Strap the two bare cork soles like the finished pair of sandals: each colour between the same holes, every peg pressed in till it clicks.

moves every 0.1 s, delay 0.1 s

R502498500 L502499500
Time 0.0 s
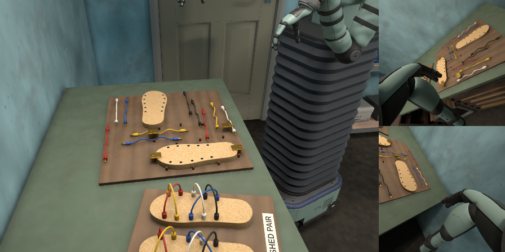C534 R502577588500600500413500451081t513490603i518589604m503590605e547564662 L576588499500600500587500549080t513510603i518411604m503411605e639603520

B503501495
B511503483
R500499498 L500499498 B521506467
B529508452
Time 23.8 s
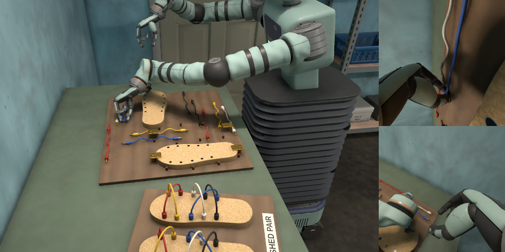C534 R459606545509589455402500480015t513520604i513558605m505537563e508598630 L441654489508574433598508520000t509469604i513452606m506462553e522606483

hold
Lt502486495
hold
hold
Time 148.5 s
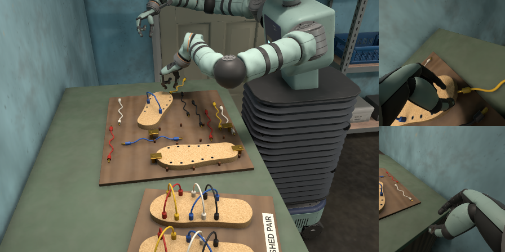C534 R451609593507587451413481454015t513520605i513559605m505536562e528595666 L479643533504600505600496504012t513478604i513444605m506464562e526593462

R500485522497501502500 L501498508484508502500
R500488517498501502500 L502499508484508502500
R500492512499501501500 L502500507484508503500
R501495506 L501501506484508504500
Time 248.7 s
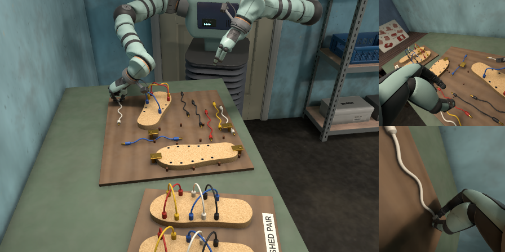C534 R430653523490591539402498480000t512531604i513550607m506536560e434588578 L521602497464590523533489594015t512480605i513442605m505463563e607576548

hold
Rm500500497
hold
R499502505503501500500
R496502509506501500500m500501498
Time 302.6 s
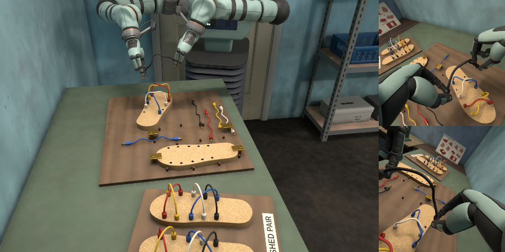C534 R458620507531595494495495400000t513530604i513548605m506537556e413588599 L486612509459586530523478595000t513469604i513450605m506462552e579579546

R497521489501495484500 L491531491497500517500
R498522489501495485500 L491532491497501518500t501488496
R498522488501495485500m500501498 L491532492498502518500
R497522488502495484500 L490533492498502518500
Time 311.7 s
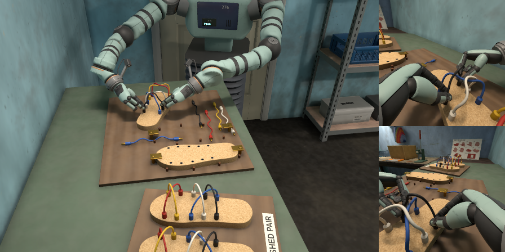C534 R456646495570571506509499400000t516531606i514542605m506537558e428612588 L475644500425560528534499594000t513468606i514454606m506463562e577613551

L500501500t500489497i501508497
L500502500t502479492i504521491m500500499
L501505499t503469486i506530484m500500497
L501508499t504466483i507534481
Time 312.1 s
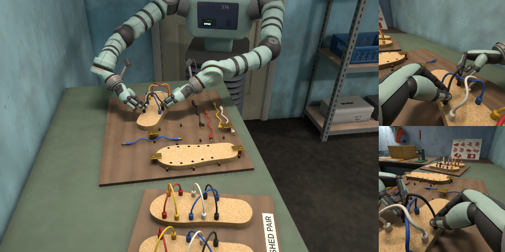C534 R456646495570571506509499400000t516531606i514542605m506537558e428612588 L476644500425560528534499594000t512466606i513453606m506463561e577613551

L501511499t504467484m500500497
L501513499m500500497
L500515499
L500515499m500500497
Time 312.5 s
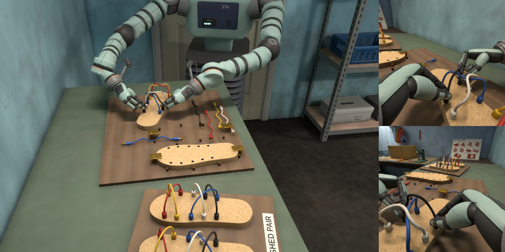C534 R457646496570571505509498400000t516531606i514542605m506537558e429612588 L476645500424559528534499594000t513465606i515457606m506463557e576614552

L500516499
Lm500500498
Lm500500498
hold
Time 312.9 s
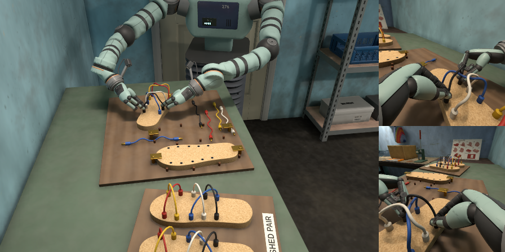C534 R457646496570571505509498400000t517532606i514544606m506537558e429612588 L476645500424558528534499594000t514465606i515457606m506463554e576615552

Lm500499498
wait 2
R500506499 L500513499
R500503499t497512496i501491497m500500501 L500510499i505529483
R501500499t497507497i501496498m500500502 L500505499t502478490i503520489m500501502
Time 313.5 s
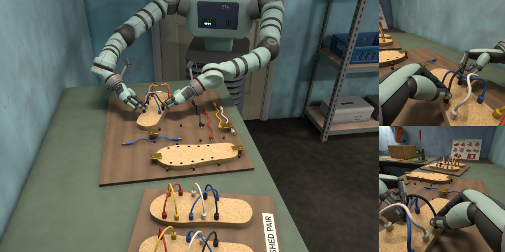C534 R457646496570571506509499400000t517532606i514544606m506537558e428612588 L476645499424559528534499594000t513465606i515457606m506462552e576614552

R501498499t496498498i499506500m500500503 L500500500t500498497i500499499m500502506
R500497500t496491499i498514501m500500503 L500499500t500511499i498486501m500500507
R500495501t496491499i499513500 L501498500t499513499i498486500m500499506
R497492502t497492499i500508499 L502497502t497515499i498487499m500500505
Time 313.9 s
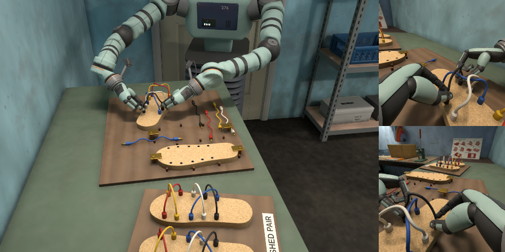C534 R456645495570571506509500400008t513525605i513554606m506536562e427611589 L475645498425560528534498594003t516471604i513447606m506463559e577613551

R495488502t499496499i500502499 Lt496512499i499495499
R493480502500500503500t500499500 L503497503t497507500
R491472501500500506500 L504495501t499500501
R492464500499500508500 L508490499500500499500t500497501i500500501
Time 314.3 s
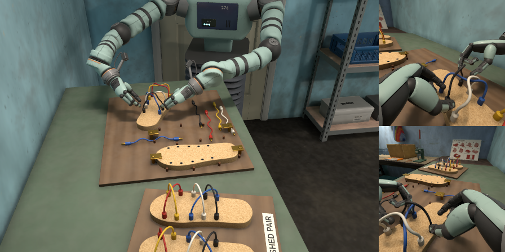C534 R452637495567574506509500400012t513521604i513557605m506537562e425606589 L476644499425560528534499594016t512482604i513443605m506464562e578613551

R494459501499500510500 L512484498499500498500
R496459501500500511500 L513473498498500495500i500501500
R498464501500500510500 L512464499496501491500
R499475502500500507500 L510459499495501489500
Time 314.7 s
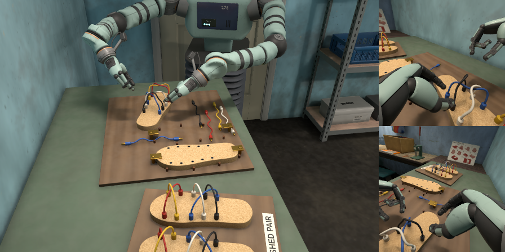C534 R449620495554584505509500400012t513522605i513557605m506537562e422595589 L481633497430567526534499594012t512479605i513443605m506464562e583605548

R499486501500500504500 L507458499495500488500e498463493
R500494501 L505464500496500489500
L504472500497500492500
L503485501498500496500
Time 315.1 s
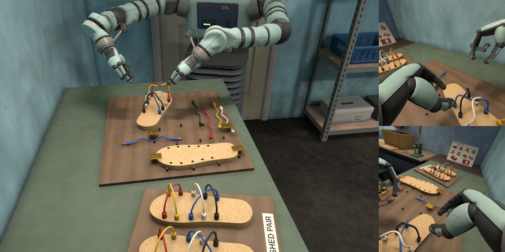C534 R449617495551586505509501400012t513522605i513557605m506537562e422592588 L484618496442579521534500594012t512479605i513443605m506464562e582591546

L502495501
hold
hold
hold
hold
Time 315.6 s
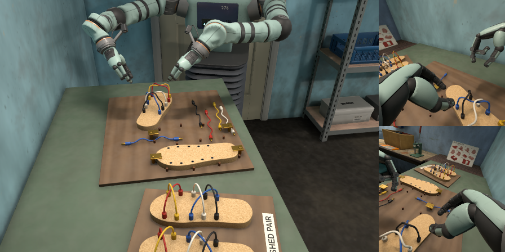C534 R449617495551586505509501400012t513522605i513557605m506537562e422592588 L484617496443579521534500594012t512479605i513443605m506464562e582590546

hold
L501500501
hold
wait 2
B500503499
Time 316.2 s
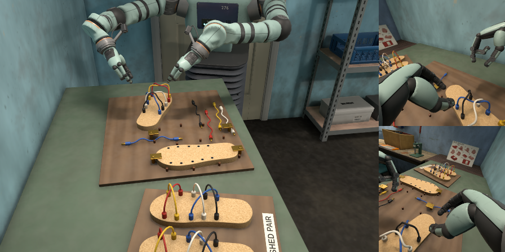C534 R449617495551586505509501400012t513522605i513557605m506537562e422592588 L484617496443579521534500594012t512479605i513443605m506464562e582590546

B500511496
L503499501500500500500 B500522493
B501533489
B501544486
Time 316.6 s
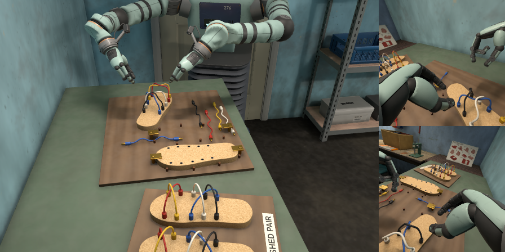C534 R454617495552586504507500400012t513522605i513557605m506537562e430592589 L488617495444580522536500593012t512479605i513443605m506464562e589590543

B501552484
B502557482
L500498502 B502561480
B502563479
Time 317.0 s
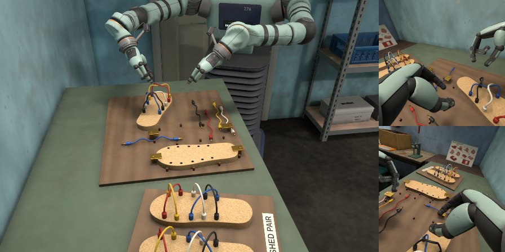C534 R470617494552586501501501400012t513522605i513557605m506537562e451592589 L505617492445579525541500591012t512479605i513443605m506464562e607590535

B502562480
B502559481
B502554482
B501547485
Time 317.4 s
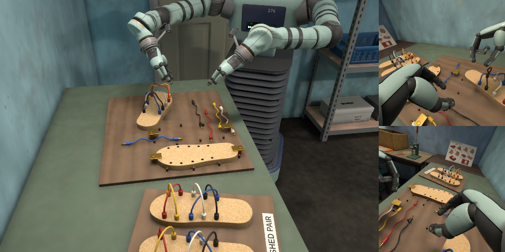C534 R487617492551586498495501400012t513522605i513557605m506537562e473592589 L521617489446579528547500588012t512479605i513443605m506464562e625590525

B501538488
B501528491
B500516494
B500506498
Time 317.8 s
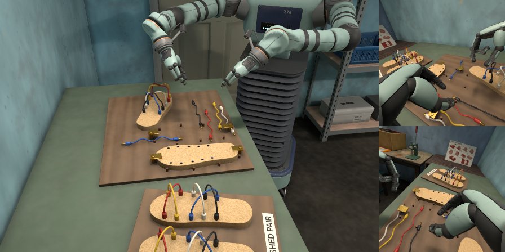C534 R495617491551586497492501400012t513522605i513557605m506537562e483592588 L530617486447579530549500587012t512479605i513443605m506464562e633590519

B504504498
B509507496
B515512492
B520518490
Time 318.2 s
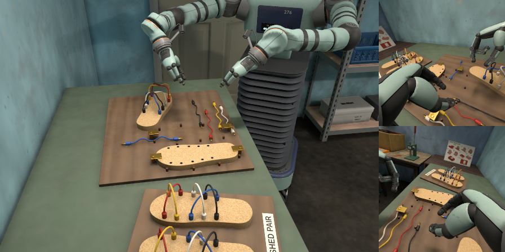C534 R493617489552585496491500400012t513522605i513557605m506537562e485592585 L528617484448580530551500586012t512479605i513443605m506464562e634590514

B526523487
B531526484
B535530482
B539533481
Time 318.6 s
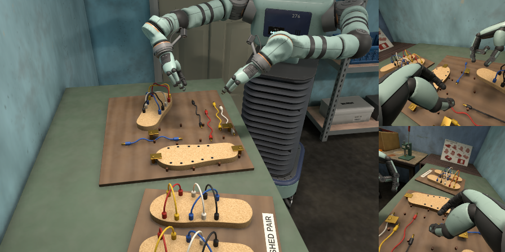C534 R493617477551586493486501401012t513522605i513557605m506537562e489592574 L527617471449579533555500584012t512479605i513443605m506464562e634590497

B543536479
B547539477
B549541475
B551543474
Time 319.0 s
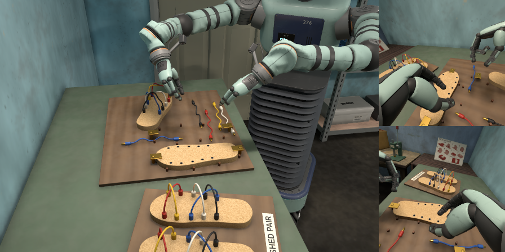C534 R491617460551586490479501402012t513522605i513557605m506537562e493592557 L525617451451579537560500580012t512479605i513443605m506464562e633590470

B552544474
B553544474
B554545474
B553544474
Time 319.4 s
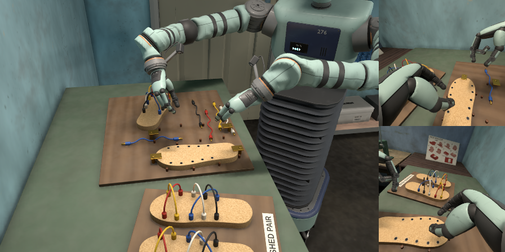C534 R487617441550586486471500404012t513522605i513557605m506537562e497592538 L520617429455579540567500574012t512479605i513443605m506464562e629590439

B552543474
B550542475
B547540476
B544538477
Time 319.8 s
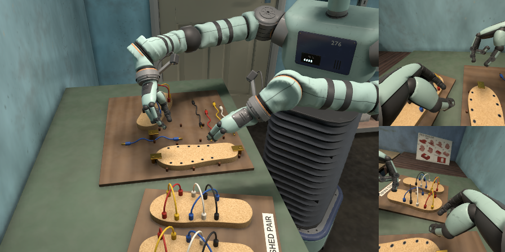C534 R482617425548586482465501406012t513522605i513557605m506537562e499592524 L514617411458579544572500570012t512479605i513443605m506464562e625590417

B541535479
B537531482
B533527484
B528524486
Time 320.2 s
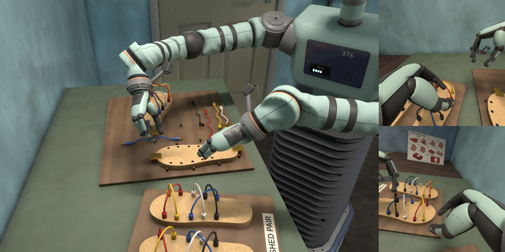C534 R477617410547586479458501409012t513522605i513557605m506537562e500592505 L508617394461579547576500565012t512479605i513443605m506464562e618590389

B523520488
B517515491
B512510494
B506505497
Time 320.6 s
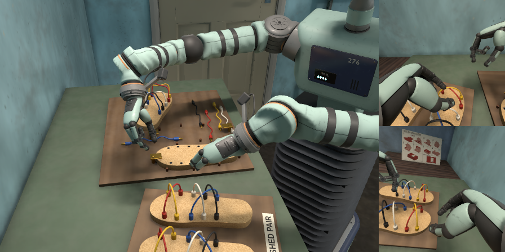C534 R474617404546586478456501410012t513522605i513557605m506537562e500592499 L504617387462579548578500562012t512479605i513443605m506464562e614590378

hold
hold
hold
hold
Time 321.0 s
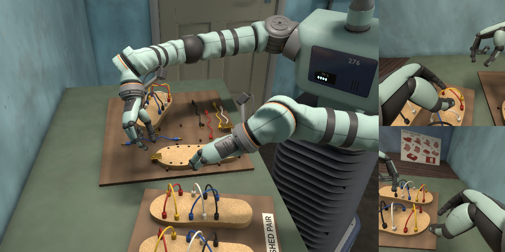C534 R474617405546586477456500410012t513522605i513557605m506537562e500592498 L504617387462579547578500562012t512479605i513443605m506464562e614590378

hold
hold
hold
hold
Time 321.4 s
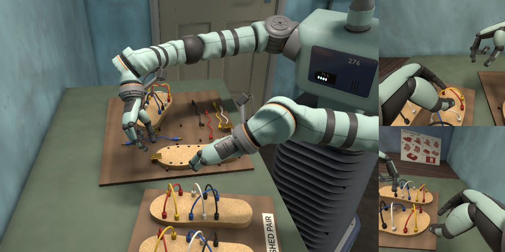C534 R474617404547586478456501410012t513522605i513557605m506537562e500592498 L504617387462579548578500562012t512479605i513443605m506464562e614590378

R501500504501499502500 L506497503499500499500t500502500i500498500
R499503508502497505500 L510496506498499498500
R496506513504495509500 L515493510496499497500
R494508518505493512500 L520491513495499495500
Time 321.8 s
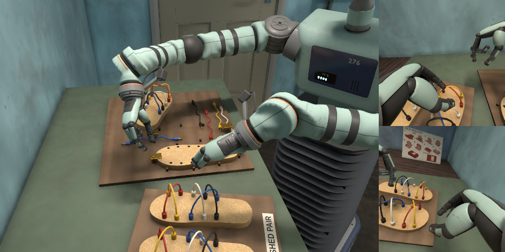C534 R472619407541590482460500409012t513522605i513557605m506537562e500592500 L508616389464582544578500563015t512480605i513442605m506464562e616588376

R493510522505492514500 L523490516495498494500
R493511523505492515500 L524489517494498494500
R492511523505492516500 L524490517494498493500
R491512523505491516500 L524490516494498493500
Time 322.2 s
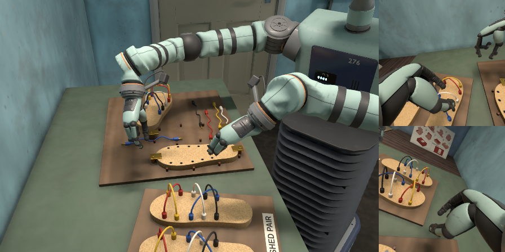C534 R468625418520598493471499404012t513522605i513557605m506537562e499593507 L518613396470589536575499566015t512480605i513441605m506464562e620580374

R492512523504491515500 L524491516494499493500
R492512523503492515500 L524490517494499493500
R492512523503492516500 L524490517494499493500
R492512524503492516500 L524490517494498493500
